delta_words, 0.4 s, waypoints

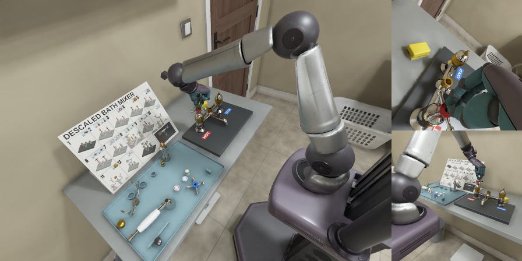R -33 506 671, 0 100 0, 58 0 82, 0, tips 15 44 124, 24 52 125, 6 50 125, -10 40 63, -21 39 57. Base. Camera 1504, -6 71 71, 100 9 0

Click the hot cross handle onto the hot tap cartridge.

R down 7t500502499i500499500m501498500r500501497l500501498 B500500500
